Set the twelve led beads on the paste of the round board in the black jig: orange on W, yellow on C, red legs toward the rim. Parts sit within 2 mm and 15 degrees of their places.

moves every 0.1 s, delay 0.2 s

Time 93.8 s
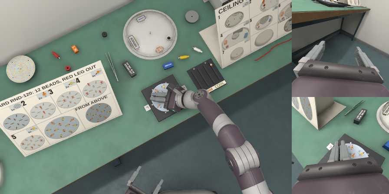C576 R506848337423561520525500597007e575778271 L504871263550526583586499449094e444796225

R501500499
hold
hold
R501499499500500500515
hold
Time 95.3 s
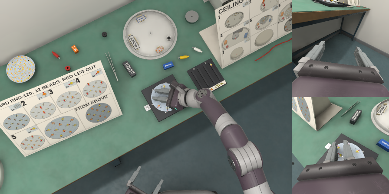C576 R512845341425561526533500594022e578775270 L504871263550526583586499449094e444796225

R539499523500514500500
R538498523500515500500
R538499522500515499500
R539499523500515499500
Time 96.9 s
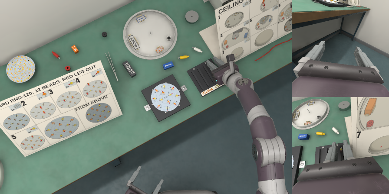C576 R568848376463563569588500547022e596777275 L504871263549527583586499449094e444796225

hold
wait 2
R499501498
R499504498
R499505498
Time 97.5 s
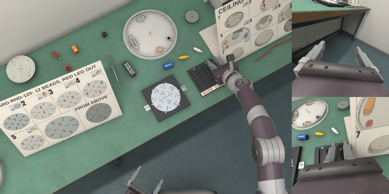C576 R567848376464563569588500547022e596778275 L504871263550526583586499449094e444796225

R500504499
hold
hold
R501499499500500500486
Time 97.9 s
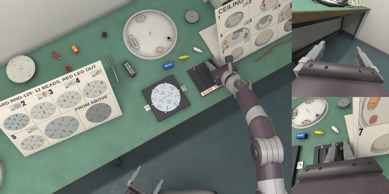C576 R567850375464563569588500547022e595779276 L504871263550526583586499449094e444796225

hold
hold
hold
hold
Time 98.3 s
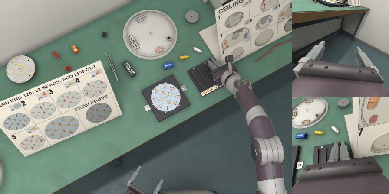C576 R567850375464563569588500547007e595779276 L504871263550526583586499449094e444796225

hold
R500494498
R497489495
R489487487501502501500
R481488479500503501500
R474490472500504500500
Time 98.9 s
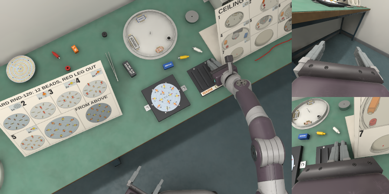C576 R565847373464562570589500546007e594775273 L504871263549527583586499449094e444796225

R469493468500505500500
R467497465500505500500
R468499465499505500500
R469501465499505500500
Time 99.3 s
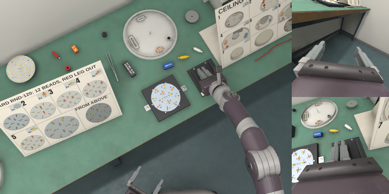C576 R552843360469562573592500539007e586770262 L504871263550526583586499449094e444796225

R468501465500504500500
R467501465500504500500
R468502466499505500500
R468503466499505500500
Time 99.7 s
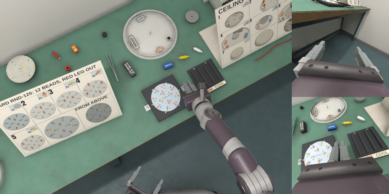C576 R537843346475562575595499533007e580775248 L504871263550526583586499449094e444796225

R469504467500505500500
R475506473500504500500
R481509479
R489507488499501500500
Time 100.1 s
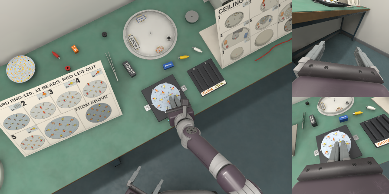C576 R524845332481562576597499525007e574779240 L504871263550526583586499449094e444796226

R496503495
hold
hold
hold
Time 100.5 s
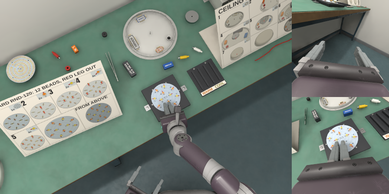C576 R521847329481562576597499524007e573780239 L504871263550526583586499449094e444796225

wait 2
R501501499
R501503499
R501503499
R501502500
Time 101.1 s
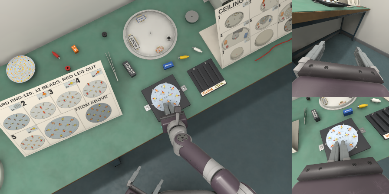C576 R521848329481563576597499524007e573781239 L504871263550526583586499449094e444796225

R501501500
R501501499
R501500499
hold
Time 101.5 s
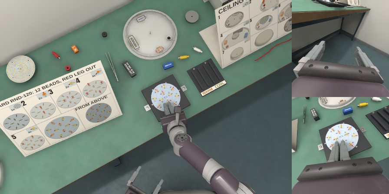C576 R521849329481563576597499524007e573781239 L504871263550526583586499449094e444796225

hold
R501499499501500500515
hold
hold
hold
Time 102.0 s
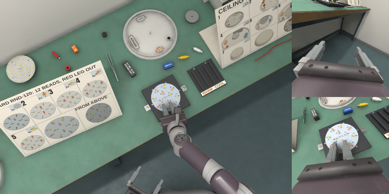C576 R521849329481562576597499525022e573782238 L504871263550526583586499449094e444796225

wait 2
R501493499
R501487499
R502482496499500500500
R504479493498500500540
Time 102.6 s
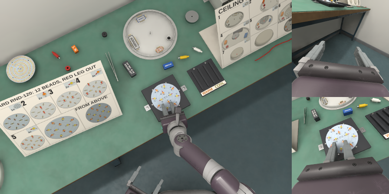C576 R521847329481562576597499524022e573780238 L504871263550526583586499449094e444796225

R505471489498500500540
R506465487498500500540
R506468487499500500539
R504476490499500499500
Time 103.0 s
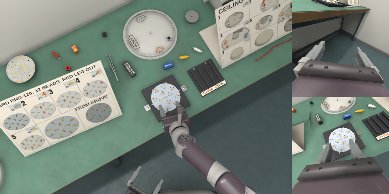C576 R523835325481564575597500525064e576770234 L504871263550526583586499449094e444796225

R502486495
R501494498499500500500
hold
hold
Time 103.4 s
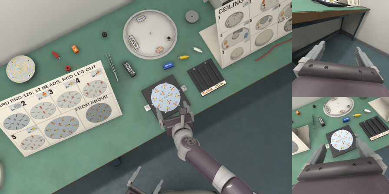C576 R524828322482565574597499525094e578764232 L504871263550526583586499449094e444796225

hold
hold
hold
hold
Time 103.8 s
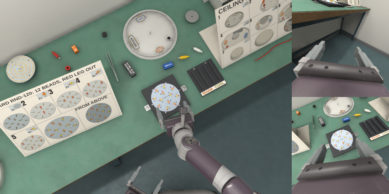C576 R524828322482565574597500525094e578764232 L504871263550526583586499449094e444796225

hold
hold
hold
hold
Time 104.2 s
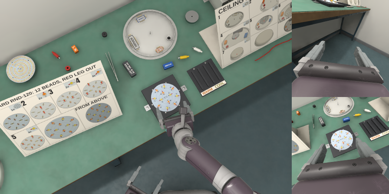C576 R524828322482565574597499525094e578764232 L504871263550526583586499449094e444796225

done
